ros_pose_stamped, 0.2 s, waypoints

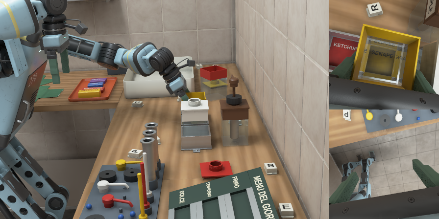R 311 -389 348, 0 0 -100, 0 -100 0, 110. L 698 -32 112, 51 0 -86, -1 -100 -1, 90. Base. Camera 668 -1701 684, -4 94 -33, 100 2 -6
right_pose: {position: {x: 0.3114, y: -0.3893, z: 0.3475}, orientation: {x: -1.000, y: 0.001, z: -0.001, w: 0.000}}
right_gripper: {position: 0.1100}
left_pose: {position: {x: 0.6981, y: -0.0322, z: 0.1120}, orientation: {x: -0.965, y: 0.007, z: -0.263, w: 0.001}}
left_gripper: {position: 0.0899}
base: {forward: 0.0000, left: 0.0000, turn_left: 0.000}

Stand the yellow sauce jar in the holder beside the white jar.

right_pose: {position: {x: 0.3113, y: -0.3892, z: 0.3475}, orientation: {x: -1.000, y: 0.000, z: 0.000, w: 0.001}}
left_pose: {position: {x: 0.6983, y: -0.0317, z: 0.1127}, orientation: {x: -0.966, y: 0.013, z: -0.259, w: -0.003}}
left_gripper: {position: 0.0969}
base: {forward: -0.0004, left: 0.0001, turn_left: 0.001}
